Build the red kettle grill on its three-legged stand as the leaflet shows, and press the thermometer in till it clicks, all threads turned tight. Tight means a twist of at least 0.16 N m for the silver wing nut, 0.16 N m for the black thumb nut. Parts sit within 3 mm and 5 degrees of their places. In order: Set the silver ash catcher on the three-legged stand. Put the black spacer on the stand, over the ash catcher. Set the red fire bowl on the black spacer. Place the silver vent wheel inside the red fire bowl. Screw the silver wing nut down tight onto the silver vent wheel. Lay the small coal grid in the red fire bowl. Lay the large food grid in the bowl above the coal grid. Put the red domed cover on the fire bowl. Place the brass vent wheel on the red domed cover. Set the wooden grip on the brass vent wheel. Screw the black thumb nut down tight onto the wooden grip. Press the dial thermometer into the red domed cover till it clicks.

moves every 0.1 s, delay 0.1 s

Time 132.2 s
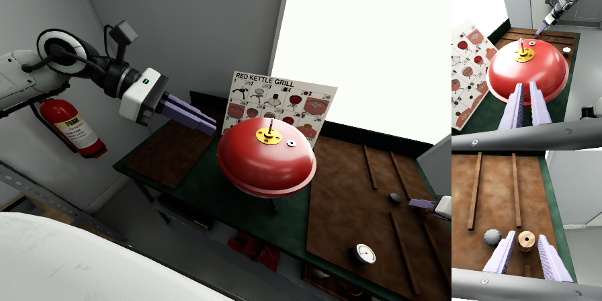C546 R657620303538577551580500440045e631539199 L491557325582557504505500400013e373537285

hold
R500501501
R500500500500500500476
hold
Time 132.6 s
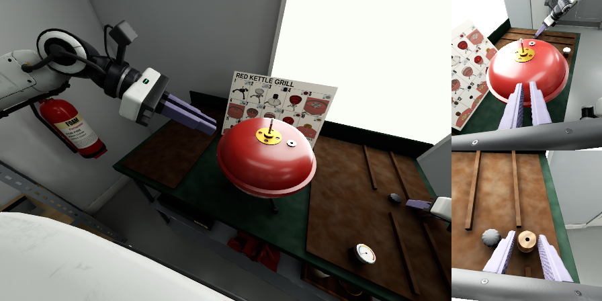C546 R657621304538577551580500440033e631539200 L491557325582557504505500400013e373537285

hold
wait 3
R497489501500499500500
R491478502500498500500
R478472504500496500500
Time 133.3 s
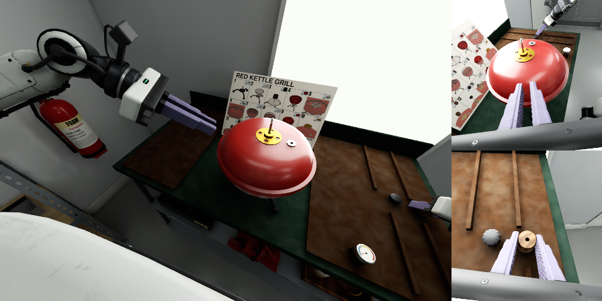C546 R656619304538577552580500441032e631539199 L491557325582557504505500400013e373537285

R466469506500493500500
R457468508500491500500
R453469509500491500500
R452470509500491500500
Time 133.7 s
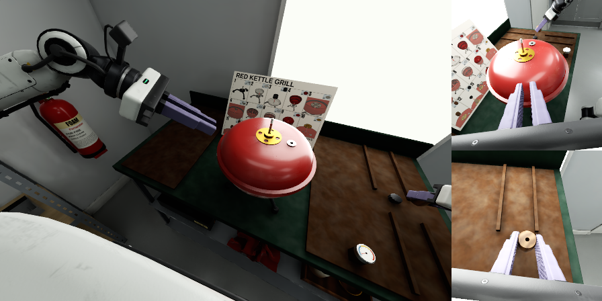C546 R643606306533577555586500449032e631537197 L491557325582557504505500400013e373537285

R451470510500491500500
R451471510500491500500
R451472509500490501500
R451472509499490501500e499478520
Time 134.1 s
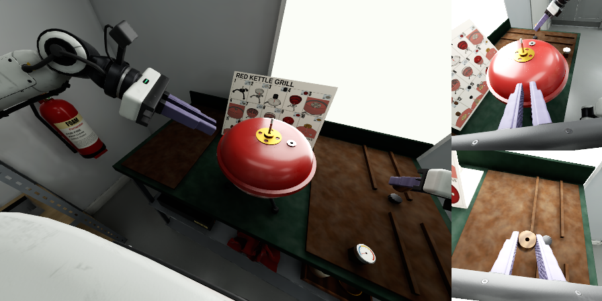C546 R621592310526576559592500461032e632535201 L491557325582557504505500400013e373537285

R450472509499491500500
R448469509500491500500
R449471509500491500500
R451472509500490501500
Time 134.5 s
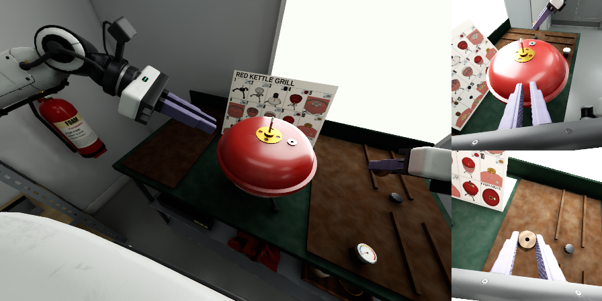C546 R599578314517577562597500474032e631526211 L491556325582557504505500400013e373537285

R450472509500490501500e491477528
R450472509500491500500e489476530
R449472509500491500500e486476531
R450473509500491501500e483476529
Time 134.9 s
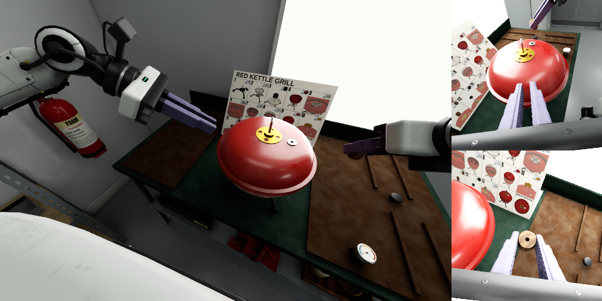C546 R576566318508577564599500488032e627516225 L491556325582557504505500400013e373537285

R450473509500491501500e481477528
R450473508500490500500e479478527
R452474508501490500500e478480525
R459477507501492501500e480484520
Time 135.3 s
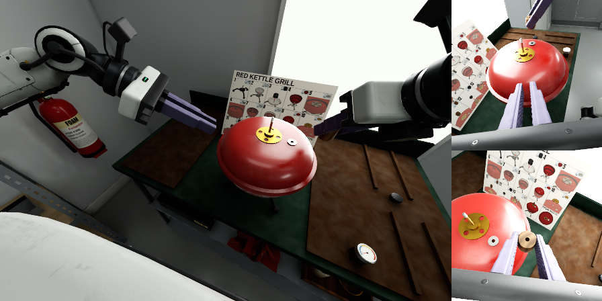C546 R551552322498577564600500504032e615503241 L491556325582557504505500400013e373536285

R467481506500494501500
R476487504500496500500
R484492503501497500500
R493496501
